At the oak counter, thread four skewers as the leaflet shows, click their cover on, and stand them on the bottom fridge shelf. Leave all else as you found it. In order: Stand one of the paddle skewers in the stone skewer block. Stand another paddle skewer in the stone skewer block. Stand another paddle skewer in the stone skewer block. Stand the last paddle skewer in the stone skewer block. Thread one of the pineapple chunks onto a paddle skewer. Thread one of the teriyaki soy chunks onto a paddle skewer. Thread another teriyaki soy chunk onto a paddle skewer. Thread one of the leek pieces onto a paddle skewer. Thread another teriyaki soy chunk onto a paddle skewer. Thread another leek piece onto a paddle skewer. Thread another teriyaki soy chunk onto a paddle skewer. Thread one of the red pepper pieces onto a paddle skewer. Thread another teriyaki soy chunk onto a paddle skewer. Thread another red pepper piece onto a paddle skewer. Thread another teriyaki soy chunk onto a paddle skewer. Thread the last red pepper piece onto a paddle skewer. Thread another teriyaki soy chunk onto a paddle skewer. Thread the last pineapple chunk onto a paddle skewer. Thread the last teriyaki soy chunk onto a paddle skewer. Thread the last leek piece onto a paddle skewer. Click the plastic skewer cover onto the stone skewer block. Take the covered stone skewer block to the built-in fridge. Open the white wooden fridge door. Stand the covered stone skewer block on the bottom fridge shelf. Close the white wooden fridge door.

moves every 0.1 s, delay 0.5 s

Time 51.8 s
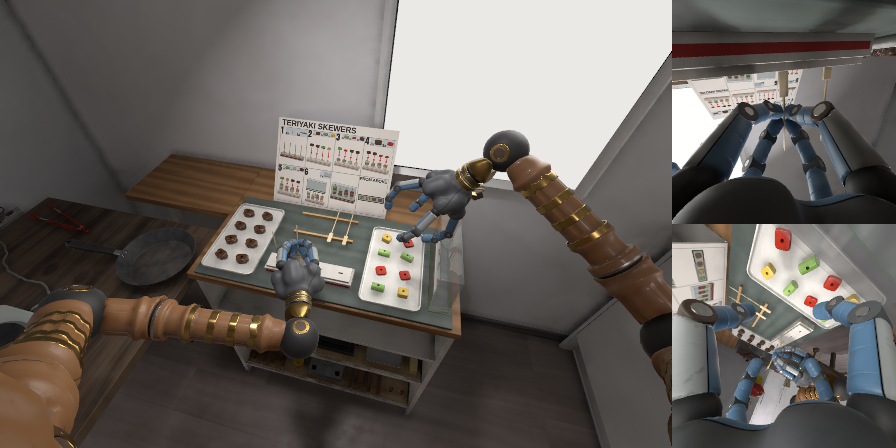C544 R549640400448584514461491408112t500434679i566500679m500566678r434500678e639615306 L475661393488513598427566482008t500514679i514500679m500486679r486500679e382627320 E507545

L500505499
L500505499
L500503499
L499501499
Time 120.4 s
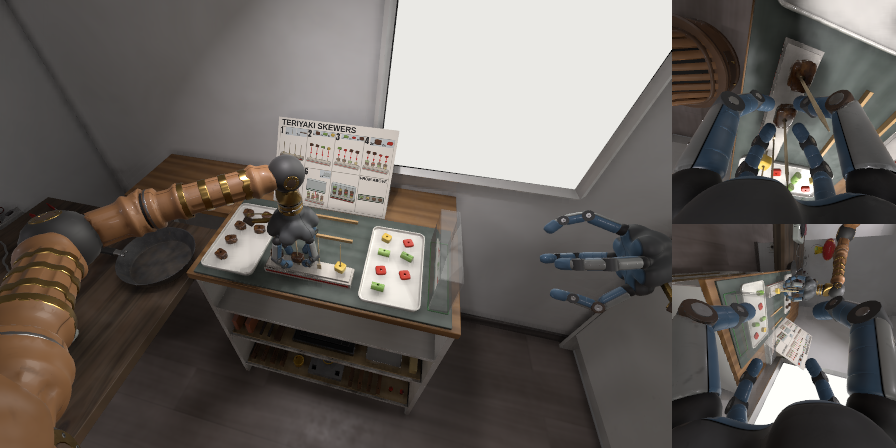C544 R615623353408533522494433574112t500434679i566500679m500566678r434500678e654634242 L474667392500600500424500565044t500532679i532500679m500468679r468500679e384597340 E507545

L520466493499497500500e517482514
L535485489500496500500e526490517
L547500485500496500500e535501519
L551508483500497500500e540506519
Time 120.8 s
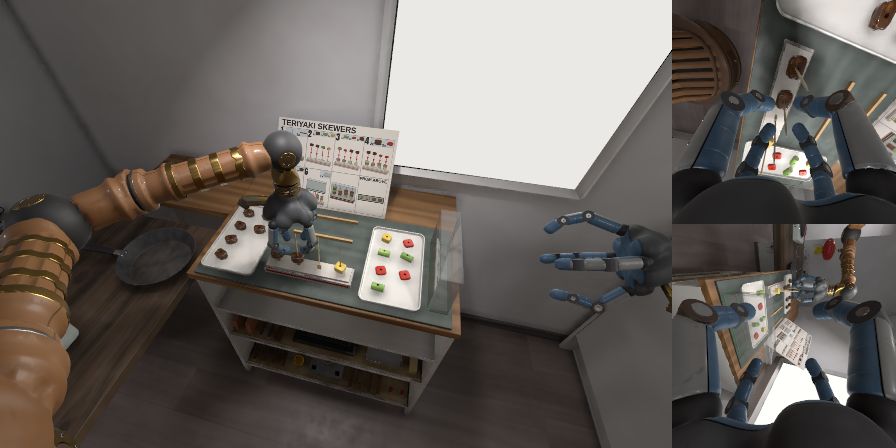C544 R615623353408533522494433574112t500434679i566500679m500566678r434500678e654634242 L474651392500600501424499565044t500532679i532500679m500468679r468500679e383588341 E507545

L551508483500497500500e542505518
L550507483500496499500e543505516
L549507484500496499500e543505514
L546508484500497499500e541507511
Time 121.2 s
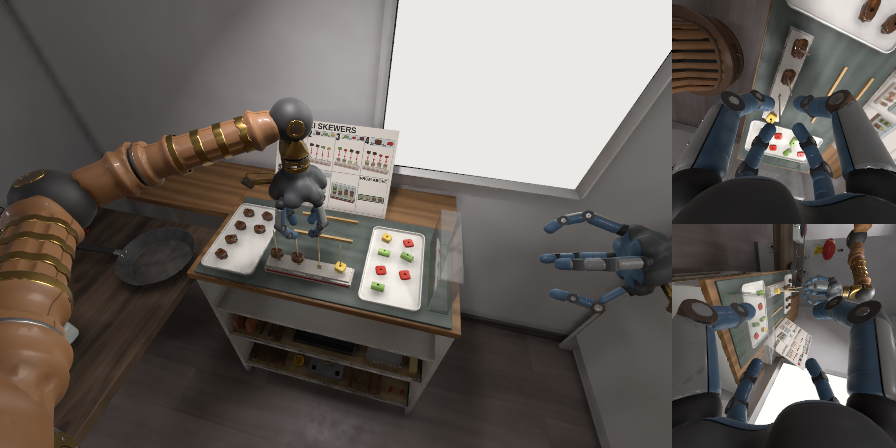C544 R615623353408533522494433574112t500434679i566500679m500566678r434500678e654634243 L483636390500600500421500562044t500532679i532500679m500468679r468500679e389580347 E507545

L543510485500497499500e540507509
L537516488500497499500
L529523490500497499500
L517529493500497499500
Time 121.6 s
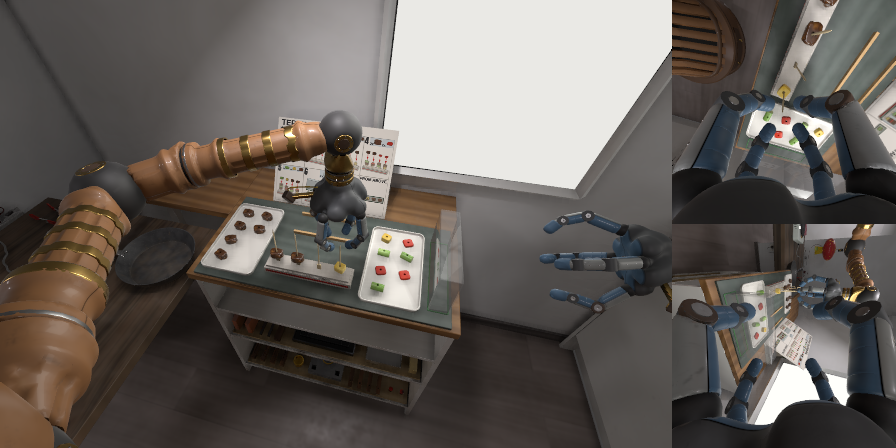C544 R615623353408533522494433574112t500434679i566500679m500566678r434500678e653634242 L506640383499600500418499557044t500532679i532500679m500468679r468500679e406582355 E507545

R498499499 L507532496501497499500
L501530498e503515497
L499528498500498499500e502513497
L498524499
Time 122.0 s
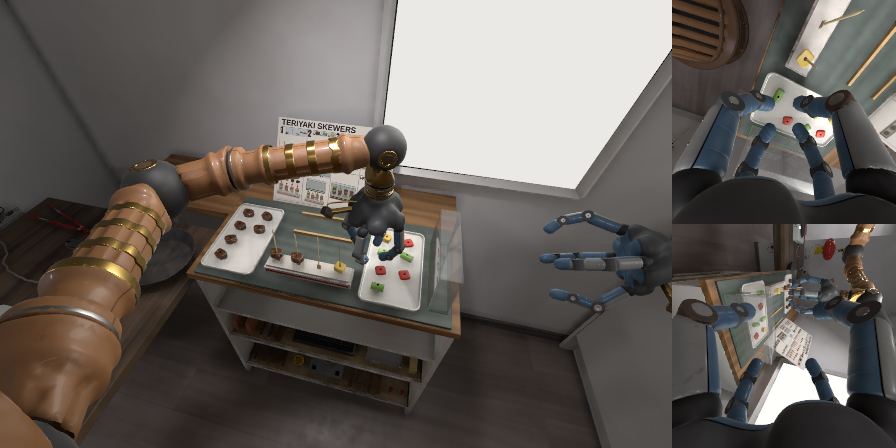C544 R615623353408533522494433574112t500434679i566500679m500566678r434500678e653634242 L525645378499600500415500553044t500532679i532500679m500468679r468500679e423585359 E507545

L499522499501499500500
L499518500501499500500
L499515499
L499511499
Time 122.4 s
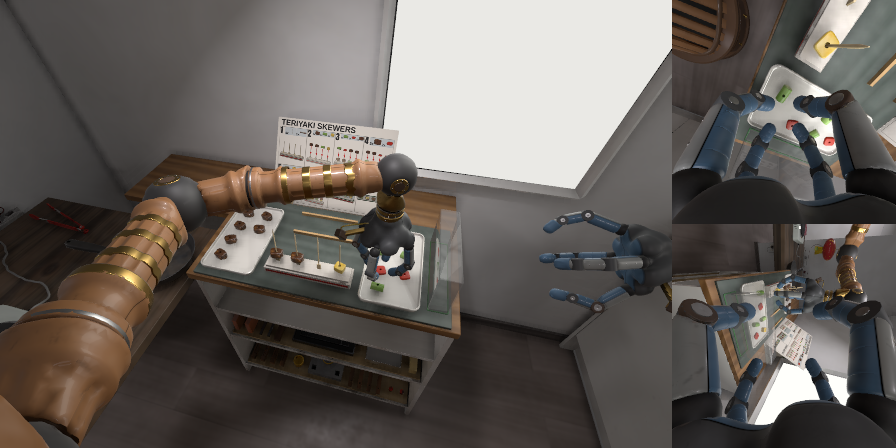C544 R614623353408533522494433574112t500434679i566500679m500566678r434500678e653634242 L530658376500600500413500550044t500532679i532500679m500468679r468500679e428592358 E507545

L499508499
L499505499
hold
L499500499
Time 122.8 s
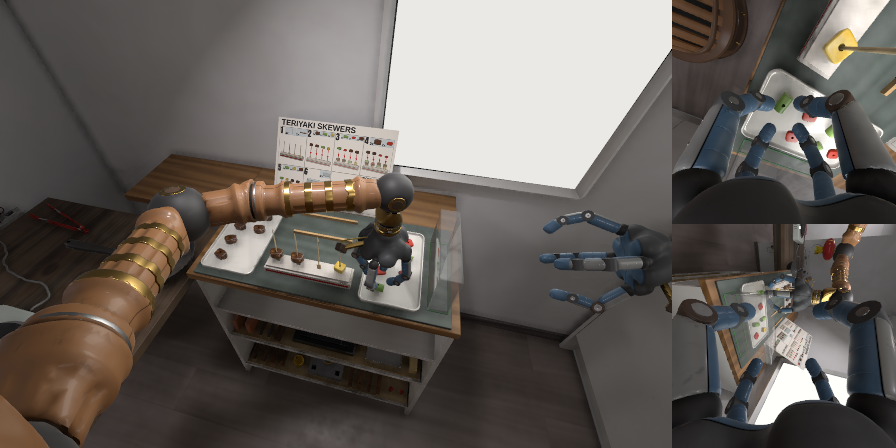C544 R615623353408533522494433574112t500434679i566500679m500566678r434500678e653634242 L530669376499600500412500548044t500532679i532500679m500468679r468500679e428598357 E507545

hold
hold
L498506499500502500500
L498512498500505500500
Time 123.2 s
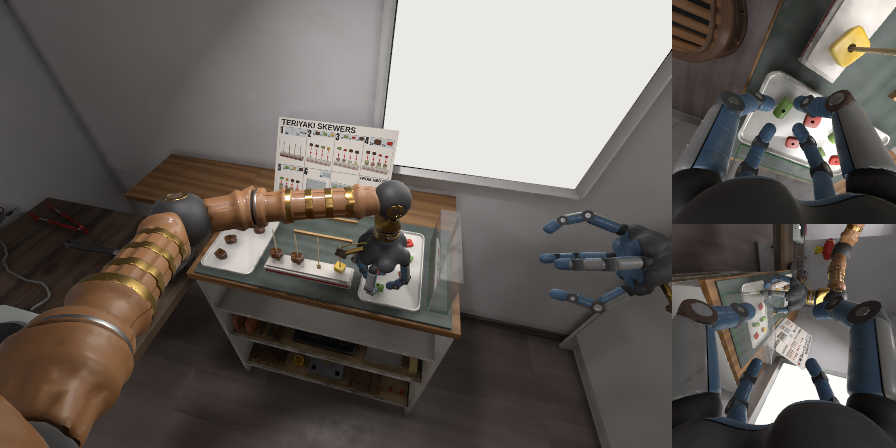C544 R615623353408533522494433574112t500434679i566500679m500566678r434500678e653634242 L531673376500600500412500547044t500532679i532500679m500468679r468500679e428600356 E507545

L499514498
L499512499500502500500e502503499
L499508500
L499504500
L499502499
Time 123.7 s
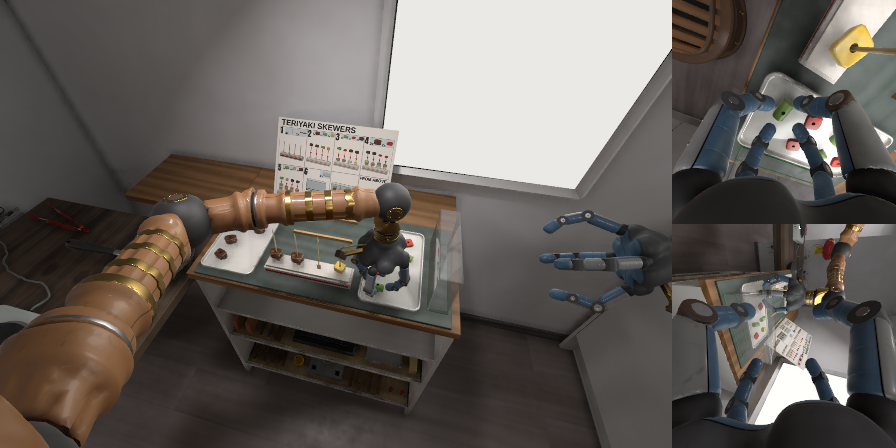C544 R615623353408533522494433574112t500434679i566500679m500566678r434500678e653634242 L530675376500600500413500550044t500532679i532500679m500468679r468500679e428601356 E507545

hold
L499501498500500499500r500499500
hold
Lt500500499
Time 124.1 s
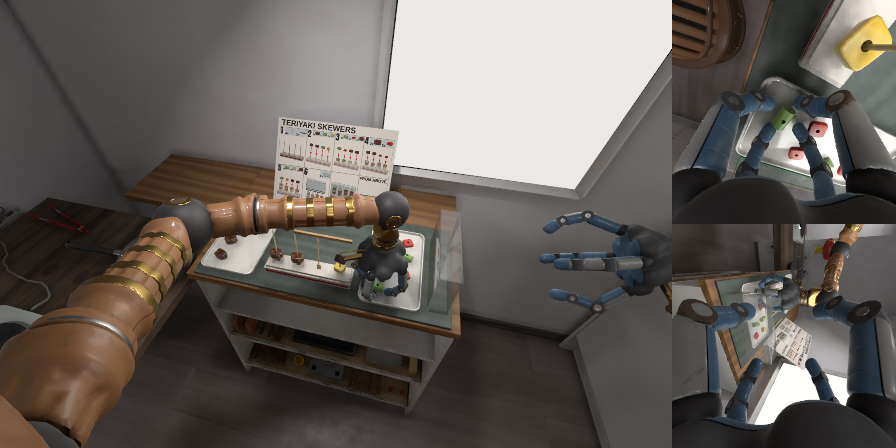C544 R614623353408533522494433574112t500434679i566500679m500566678r434500678e653634242 L530680376499600500415500552044t500532679i532500679m500468679r468500679e428602355 E507545

Lt500497500i497500500m500503500r503500500
L499501499t500491500i492500500m500508500r508500500
Lt500489500i488500500m500512500r512500500
Lt500488500i488500500m500512500r512500500
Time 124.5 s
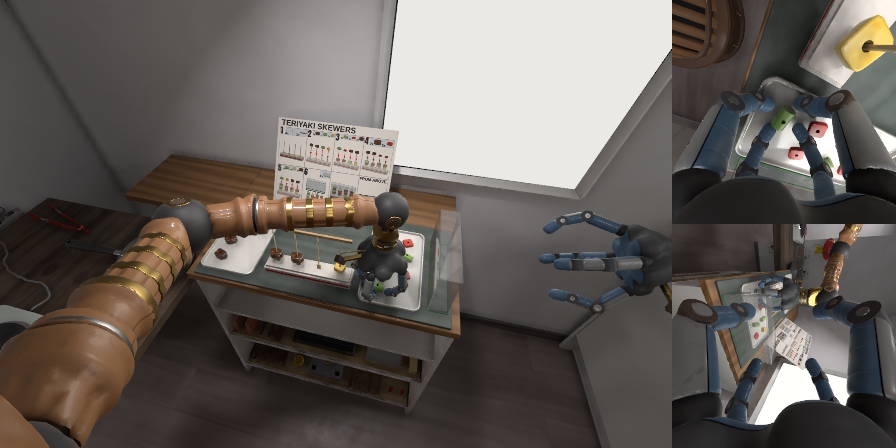C544 R615623353408533522494433574112t500434679i566500679m500566678r434500678e653634243 L530680376500600500415500552044t500532679i532500679m500468679r468500679e428603356 E507545

Lt500501499i487500499m500500499r513500499
Lt500495497i498500498m500506497r502500498
Lt500492495i496500496m500511494r504500496
Lt500488495i493500494m500516493r507500494
Li492500495r508500495
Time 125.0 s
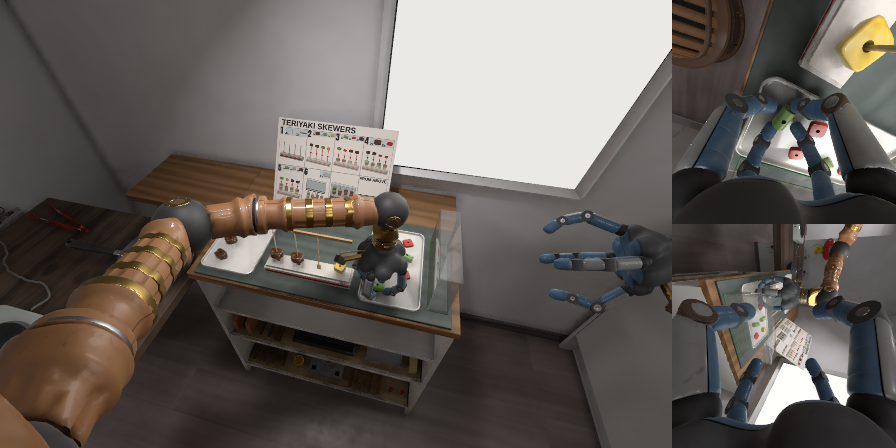C544 R615623353408533522494433574112t500434679i566500679m500566678r434500678e653634243 L530680376500600500415500552034t500526680i525500679m500473680r474500679e428603356 E507545

hold
L499500499m499515493
L499493499
L499483499
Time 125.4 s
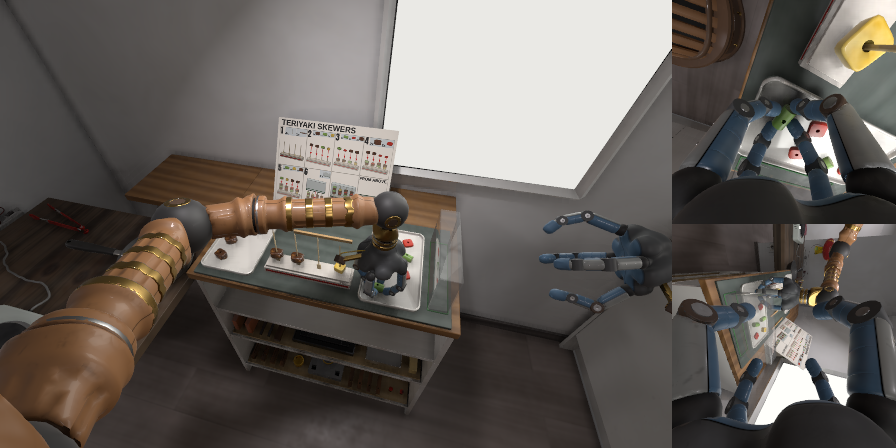C544 R615623354408533522494433574112t500434679i566500679m500566678r434500678e653634243 L530680376500600500415500552033t500525679i520500679m500473680r480500678e428603355 E507545

L498470499500501500500
L498460499e501478507
L499451499500502500500
L499446499500503500500
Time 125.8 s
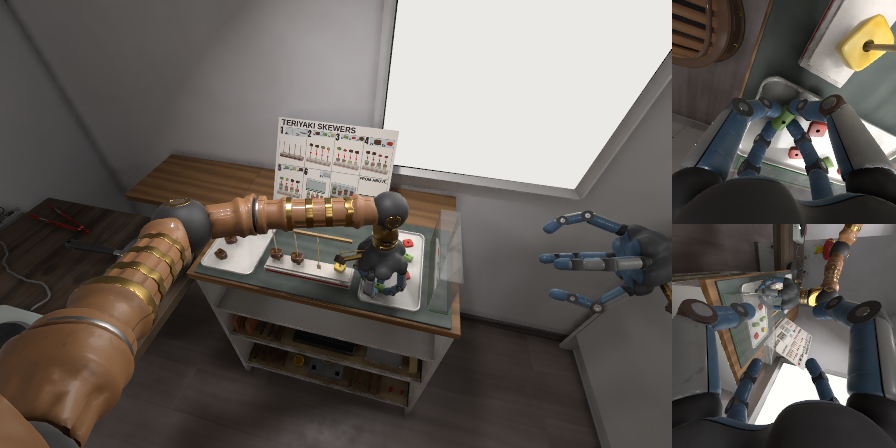C544 R615623353408533522494433574112t500434679i566500679m500566678r434500678e653634243 L530680376500600500415500552031t500524679i519500678m501474680r481500677e428603355 E507545

L496445500500504500500i493500496r506500497
L490446502500504501500e496471505
L477453506499503501500e485474502
L465463511499503500500e473480498
